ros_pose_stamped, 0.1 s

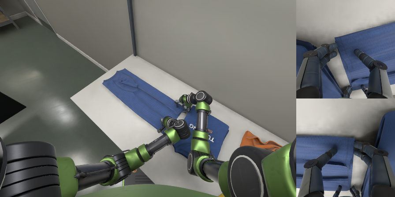R 529 -247 819, 5 7 -100, -57 -82 -8, 40, tips 0 -30 145, 12 28 146, -12 28 146. L 373 -118 820, 8 5 -100, 85 52 9, 41, tips 0 29 145, 12 -28 146, -12 -29 146. Base. Head 0 57. Camera 102 -1 1623, 54 0 -84, 0 -100 0
right_pose: {position: {x: 0.5292, y: -0.2466, z: 0.8191}, orientation: {x: -0.953, y: 0.301, z: -0.013, w: 0.040}}
right_gripper: {position: 0.0403}
right_thumb: {thumb_x: 0.0000, thumb_y: -0.0295, thumb_z: 0.1454}
right_index: {index_x: 0.0115, index_y: 0.0280, index_z: 0.1462}
right_middle: {middle_x: -0.0115, middle_y: 0.0278, middle_z: 0.1463}
left_pose: {position: {x: 0.3729, y: -0.1184, z: 0.8195}, orientation: {x: 0.487, y: 0.873, z: 0.039, w: 0.021}}
left_gripper: {position: 0.0406}
left_thumb: {thumb_x: 0.0000, thumb_y: 0.0295, thumb_z: 0.1453}
left_index: {index_x: 0.0115, index_y: -0.0278, index_z: 0.1464}
left_middle: {middle_x: -0.0115, middle_y: -0.0287, middle_z: 0.1465}
base: {forward: 0.0000, left: 0.0000, turn_left: 0.000}
head: {pan: 0.001, tilt: 1.000}

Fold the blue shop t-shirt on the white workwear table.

right_pose: {position: {x: 0.5289, y: -0.2468, z: 0.8180}, orientation: {x: -0.953, y: 0.300, z: -0.013, w: 0.041}}
right_gripper: {position: 0.0392}
right_thumb: {thumb_x: 0.0000, thumb_y: -0.0276, thumb_z: 0.1454}
right_index: {index_x: 0.0115, index_y: 0.0270, index_z: 0.1472}
right_middle: {middle_x: -0.0115, middle_y: 0.0266, middle_z: 0.1468}
left_pose: {position: {x: 0.3729, y: -0.1179, z: 0.8176}, orientation: {x: 0.486, y: 0.873, z: 0.040, w: 0.021}}
left_gripper: {position: 0.0391}
left_thumb: {thumb_x: 0.0000, thumb_y: 0.0275, thumb_z: 0.1453}
left_index: {index_x: 0.0115, index_y: -0.0267, index_z: 0.1462}
left_middle: {middle_x: -0.0115, middle_y: -0.0267, middle_z: 0.1464}
base: {forward: 0.0000, left: -0.0001, turn_left: 0.000}
